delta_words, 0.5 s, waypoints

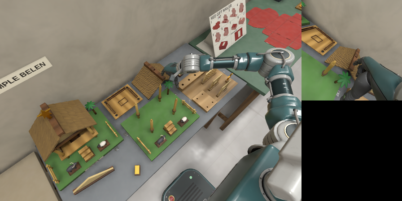R 89 737 572, 2 100 0, -67 2 74, 72, tips 15 -12 123, 16 106 124, 6 43 74, -10 41 66, -21 39 59. Base. Camera 897, -2 86 51, 100 2 0

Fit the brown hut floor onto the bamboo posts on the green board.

R left 23 up 37 near 5 close 27t500518498i499479494m500500500r500500500l500500500 B500500500
